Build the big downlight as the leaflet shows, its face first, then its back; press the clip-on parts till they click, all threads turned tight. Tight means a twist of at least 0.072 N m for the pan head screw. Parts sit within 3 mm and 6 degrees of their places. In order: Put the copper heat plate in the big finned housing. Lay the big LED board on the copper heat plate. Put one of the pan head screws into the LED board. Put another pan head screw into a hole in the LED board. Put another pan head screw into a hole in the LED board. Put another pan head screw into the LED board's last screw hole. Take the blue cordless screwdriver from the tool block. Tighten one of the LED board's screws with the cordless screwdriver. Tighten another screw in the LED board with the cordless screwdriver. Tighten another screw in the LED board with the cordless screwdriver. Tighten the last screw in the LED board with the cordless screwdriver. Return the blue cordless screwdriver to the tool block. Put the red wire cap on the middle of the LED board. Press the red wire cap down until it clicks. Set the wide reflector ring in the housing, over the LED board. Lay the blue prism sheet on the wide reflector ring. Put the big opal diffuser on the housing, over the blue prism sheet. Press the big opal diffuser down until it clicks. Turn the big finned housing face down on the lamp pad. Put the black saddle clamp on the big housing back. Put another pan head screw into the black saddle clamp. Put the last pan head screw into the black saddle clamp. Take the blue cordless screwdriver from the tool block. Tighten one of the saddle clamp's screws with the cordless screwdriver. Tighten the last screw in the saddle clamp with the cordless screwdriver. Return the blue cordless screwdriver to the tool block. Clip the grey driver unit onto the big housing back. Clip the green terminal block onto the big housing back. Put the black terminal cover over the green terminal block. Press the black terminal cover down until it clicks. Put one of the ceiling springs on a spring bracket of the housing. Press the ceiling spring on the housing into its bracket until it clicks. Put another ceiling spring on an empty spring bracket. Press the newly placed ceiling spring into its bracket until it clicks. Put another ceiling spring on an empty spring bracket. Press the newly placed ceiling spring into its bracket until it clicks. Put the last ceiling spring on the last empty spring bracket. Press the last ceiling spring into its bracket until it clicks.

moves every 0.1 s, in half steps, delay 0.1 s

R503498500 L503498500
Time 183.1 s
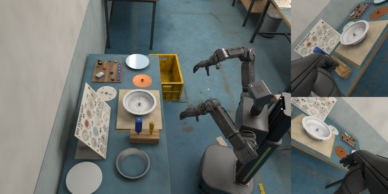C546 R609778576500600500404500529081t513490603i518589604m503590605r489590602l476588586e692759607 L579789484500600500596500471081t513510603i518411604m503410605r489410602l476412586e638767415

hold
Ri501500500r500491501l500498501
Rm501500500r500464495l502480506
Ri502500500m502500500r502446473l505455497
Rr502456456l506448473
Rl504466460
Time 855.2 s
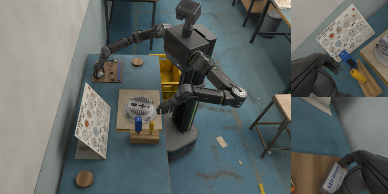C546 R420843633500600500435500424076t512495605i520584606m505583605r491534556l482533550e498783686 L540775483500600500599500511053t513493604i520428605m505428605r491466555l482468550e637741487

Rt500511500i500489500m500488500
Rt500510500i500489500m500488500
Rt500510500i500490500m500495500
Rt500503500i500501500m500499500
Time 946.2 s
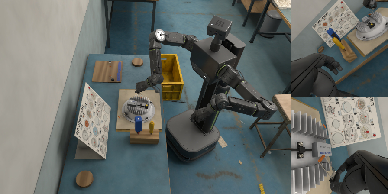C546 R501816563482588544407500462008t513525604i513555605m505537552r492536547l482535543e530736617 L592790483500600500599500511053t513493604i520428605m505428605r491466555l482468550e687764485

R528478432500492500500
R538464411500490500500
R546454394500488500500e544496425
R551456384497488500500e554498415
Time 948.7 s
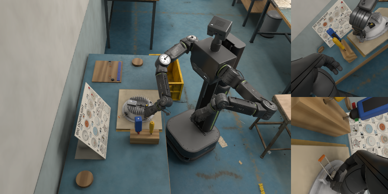C546 R517836523479590539415503447007t514526604i513554605m505537553r492536547l482535543e541769591 L592790483500600500599500511053t513493604i520428605m505428605r491466555l482468550e687764485

R500510503
R500510503
R503510503e503520497
R501512501e503522500
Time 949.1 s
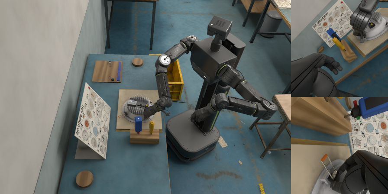C546 R517837523479590538415502448007t513526604i513554605m505537552r492536547l482535543e541770590 L592790483500600500599500511053t513493604i520428605m505428605r491466555l482468550e687764485

R501514501e504522496
R501514501e504518496
hold
hold
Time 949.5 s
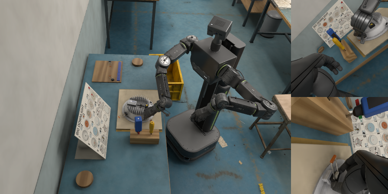C546 R517839523479590538415503447007t513526604i513554605m505537552r492536547l482535543e542773590 L592790483500600500599500511053t513493604i520428605m505428605r491466555l482468550e687764485

hold
hold
hold
R500502506501500499500t502521492i503479492
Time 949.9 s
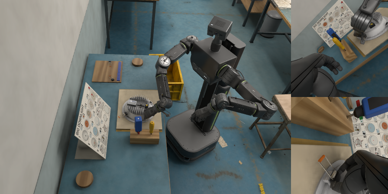C546 R517839522479590538415502447007t513526604i513554605m505537552r492536547l482535543e542773590 L592790483500600500599500511053t513493604i520428605m505428605r491466555l482468550e687764485

R499502504t501507498i501493498
Rt500499500i500501500
R500500506t500499500
R500496506t500499500i500502500
R500488503t500498500i500502500
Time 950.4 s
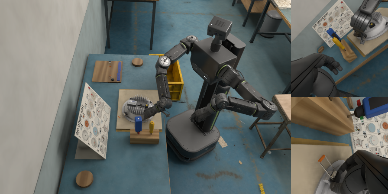C546 R517839523479590539415503447010t513524604i512556605m505537552r492536547l482535543e541773591 L592790483500600500599500511053t513493604i520428605m505428605r491466555l482468550e687764485

R500482503t500494500i501504500m500500502r500500501l500500501e501484496
R501480501i500504500m500500505r500498503l501498502e503480494
R500484503t499496500i500502500m500500506r500499505l500498504
R499488501m500500505r500499503l500499503
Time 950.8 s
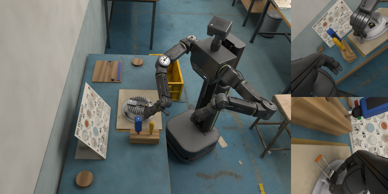C546 R517836523479590539415503447017t513519604i513560605m505537555r492534549l482534544e541770590 L592790483500600500599500511053t513493604i520428605m505428605r491466555l482468550e687764485

Rm500500505r500500502l500500502
Rm500499504r500500502l500500501
Rm500500502l500500501
Rt500503500i500498500m500500502r500500504l501500503
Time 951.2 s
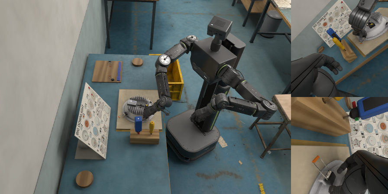C546 R517835523479590539415503447018t512518604i513560605m505536562r492534553l482533547e541769590 L592790483500600500599500511053t513493604i520428605m505428605r491466555l482468550e687764485

Rt500505500i500496500m500500501
R501500504
Rt500504500i500496500l500500501
Rt500504500i500496500
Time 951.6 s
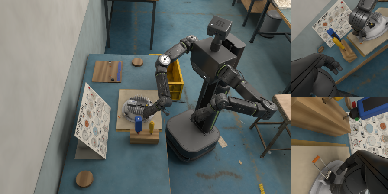C546 R517836523479590539415503447011t513523604i513557605m506536562r492534556l483533550e541769590 L592790483500600500599500511053t513493604i520428605m505428605r491466555l482468550e687764485

Ri500496500
Rt500503500i500496500
Rt500504500i500496500
Ri500496500
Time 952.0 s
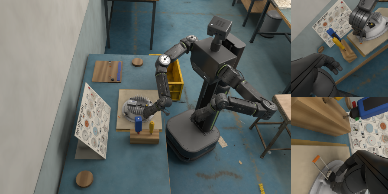C546 R517836523479590539415503447005t513527604i513552605m506536562r492534556l482533550e541770590 L592790483500600500599500511053t513493604i520428605m505428605r491466555l482468550e687764485

Rt500504500i501496500
Rt500502499i500497499
Rt501512496i502488496m500500498r500500498l500500499
Rt502521491i504479490m500500497l500500498
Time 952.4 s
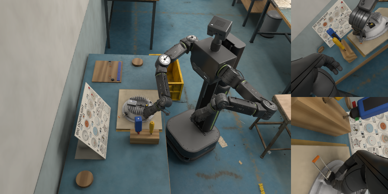C546 R517836523479590539415503447000t513530604i513549605m506537562r492534555l482533550e541770590 L592790483500600500599500511053t513493604i520428605m505428605r491466555l482468550e687764485

Rt503527487i505473486r500500497
Rm500500497l501500498
Rm500500497r500500498l501500498
Rt503517491i504479488r500500498
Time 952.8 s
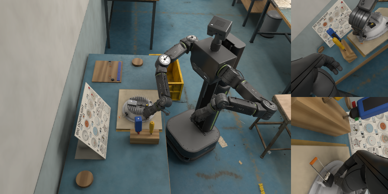C546 R517835523479590539415503447000t512539601i515544604m506537558r492534553l483533547e541769590 L592790483500600500599500511053t513493604i520428605m505428605r491466555l482468550e687764485

Rt504515493i504480490m500500497r500500498l500500498
Rt502495502i499501500m500500505r500500503l500500503
Rt502492504i499504502r500500504
Rl500500503
R500498503
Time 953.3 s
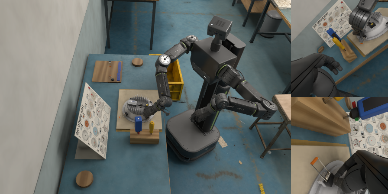C546 R517835523479590539415503447000t512533604i514545605m506536561r492534554l483533549e541769590 L592790483500600500599500511053t513493604i520428605m505428605r491466555l482468550e687764485

Rt500499500l500500501
R499500501i499504501
R500502500
R501504501
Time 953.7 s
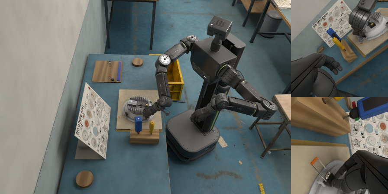C546 R517835522479590539415503447000t512531604i513548606m506537562r492534555l482533550e541770590 L592790483501600500599499511053t513493604i520428605m505428605r491466555l482468550e687764485

R501506501i500499500
R500510503
R500512503
R499516504t503500500i500499499
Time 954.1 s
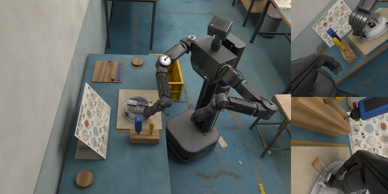C546 R517836522479590539415503447000t510531604i513548606m506537562r492534555l482533550e542770590 L592790483500600500599500511053t513493604i520428605m505428605r491466555l482468550e687764485

R499518504
R499520507t505500501e500524503
R499520507t506500501
Rt507500501
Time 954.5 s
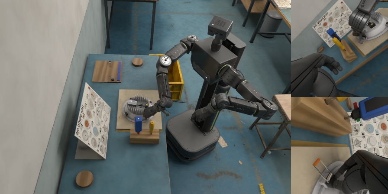C546 R517836522479590539415503447000t509532604i513549606m506537562r492534555l482533550e542772590 L592790483500600500599500511053t513493604i520428605m505428605r491466555l482468550e687763485

Rt508499501i500497499
Rt509499501
Rt510499501
Rt511499501
R496516507t511494501i500501499
R496506507t512493501i500502499
R497498506t513492502i500503500e497488503
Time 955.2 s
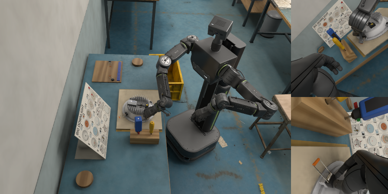C546 R517836522479590539415503447000t509531603i513549605m506537562r492534555l482533550e542772590 L592790483500600500599500511053t513493604i520428605m505428605r491466555l482468550e687763485

R499490504t513492502e499480499
R501482504t511492502e499474499
R506476503t509493501e500474497
R500466503t504492500i499504500e499472499
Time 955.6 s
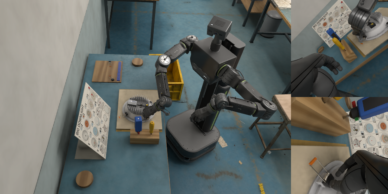C546 R517835522480590539415504447007t520524605i513551605m506537562r492534555l482533550e541768590 L592790483501600500599499510053t513493604i520428605m505428605r491466555l482468550e687764485

R482446501496500499500t494493499i499509500
R458426506493502496500t491494499i499510500
R434418521490502496500
R415424543489502494500i500504500e458446554
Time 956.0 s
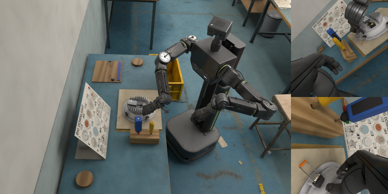C546 R513825522481591537415503448019t516517605i512560605m506537562r492534555l482533550e538762593 L592790483500600500599500511053t513493604i520428605m505428605r491466555l482468550e687764485

R405442564489502494500t498500500e452446571
R403462581489502494500t499500500e449456585
R404482594489502494500e449472593
R407494602489502494500
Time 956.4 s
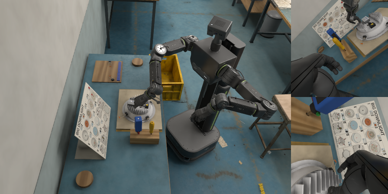C546 R497817533484594531414502448021t513516604i513563605m506537562r492534555l482533550e529754607 L592790483500600500599500511053t513493604i520428605m505428605r491466555l482468550e687764485

R411506606487502493500
R415512608487502493500
R418518610489502494500
R421522610489502494500
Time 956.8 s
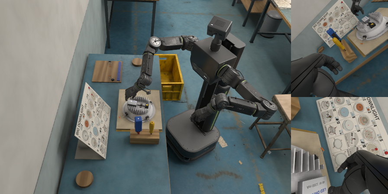C546 R482818550488596524414502449021t513516604i513563605m506537562r492534555l482533550e522755626 L592790483500600500599500511053t513493604i520428605m505428605r491466555l482468550e687764485

R424526613489502494500
R427528613489502494500
R430530616489502494500
R431532618489502494500
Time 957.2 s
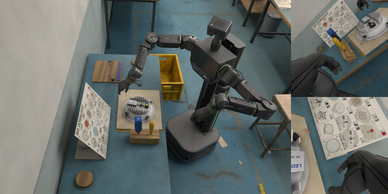C546 R469822568491598518414501450021t513516604i513563605m506537562r492534555l482533550e520759643 L592790483500600500599500511053t513493604i520428605m505428605r491466555l482468550e687764486

R435532619489502494500e504520583
R438534619489502494500e507518575
R442534620487502496500
R444534622487502496500
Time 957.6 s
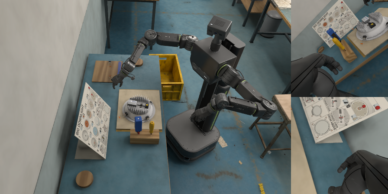C546 R458828587495599512413501450021t513516604i513563605m506537562r492534555l482533550e521762656 L592790483500600500599500511053t513493604i520428605m505428605r491466555l482468550e687764486

R449532625487502496500
R455530625489502494500
R463526619490502496500
R473520606490502496500
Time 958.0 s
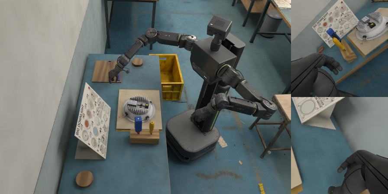C546 R450834608498600505413501451021t513516604i513563605m506537562r492534555l482533550e524767667 L592790483500600500599500511053t513493604i520428605m505428605r491466555l482468550e687764486

R483512585e514508537
R493506561494500497500
R499502535
hold
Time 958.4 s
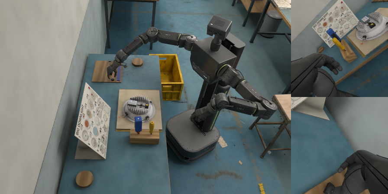C546 R447836621500600500413500451021t513516604i513563605m506537562r492534555l482533550e526768673 L592790483500600500599500511053t513493604i520428605m505428605r491466555l482468550e687764485

hold
hold
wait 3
R504496499
hold
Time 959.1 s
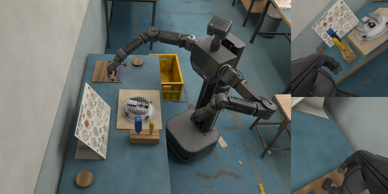C546 R447836622500600500413500451021t513516604i513563605m506537562r492534555l482533550e526768673 L592790483501600500599499511053t513493604i520428605m505428605r491466555l482468550e687764485

hold
hold
R503518503499498501500
R503536506499496501500
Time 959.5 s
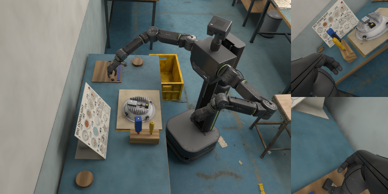C546 R447836622500600500413500451021t513516604i513563605m506537562r492534555l482533550e526768673 L592790483500600500599500511053t513493604i520428605m505428605r491466555l482468550e687764485

R503546506
R501544504
R501530501
hold
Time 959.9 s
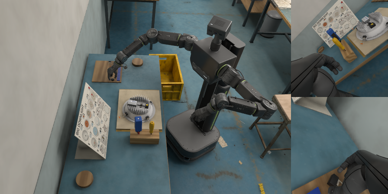C546 R447844623500600499413500450021t513516604i513563605m506537562r492534555l482533550e526772672 L592790483501600500599499511053t513493604i520428605m505428605r491466555l482468550e687764485

hold
Rt500503500i500498500
Rt500505500i500496500
Ri500496500
Rt500504500i500495500
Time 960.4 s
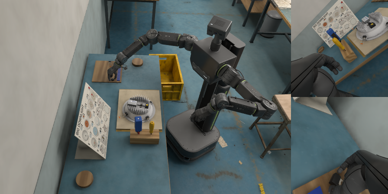C546 R447844623500600499413500450016t513520604i513560605m506537562r492534555l482533550e526772672 L592790483500600500599500511053t513493604i520428605m505428605r491466555l482468550e687764485

Rt500504500i500496500
Rt500504500i500496500
Rt499504500i500495500
Rt499504500
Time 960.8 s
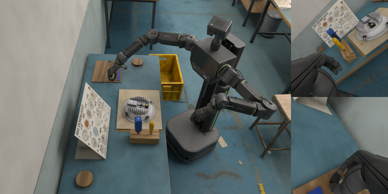C546 R447844623500600499413500450010t513523605i513556605m506537562r492534555l482533550e526772672 L592790483501600500599499511053t513493604i520428605m505428605r491466555l482468550e687764485

Rt500503499i501496499
Rt501509497i501492497m500500498r499500498l500500498
Rt502513496i502487496m500500497
Ri502488496r500500497
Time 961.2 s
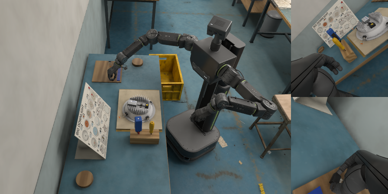C546 R447844623500600499413500450009t513524604i513554605m506537561r491534554l482533549e526772672 L592790483501600500599499511053t513493604i520428605m505428605r491466555l482468550e687764485

Rt501513496i502487496m500500497l501500498
Rm500500497r500500498
Rr500500498l501500498
Rm500500497r500500498l500500498
hold
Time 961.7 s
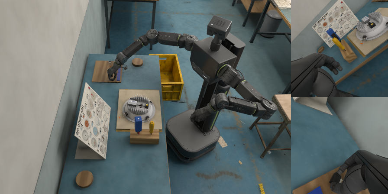C546 R447844623500600499413500450008t513525604i513554605m506537556r492534551l483533546e526772672 L592790483501600500599499511053t513493604i520428605m505428605r491466555l482468550e687764485

R503496500m500500498r500500498l500500498
R503492500m500500498r500500498
R503486500
R501478501
R514476486500498500500m500501499r500501499l500501499
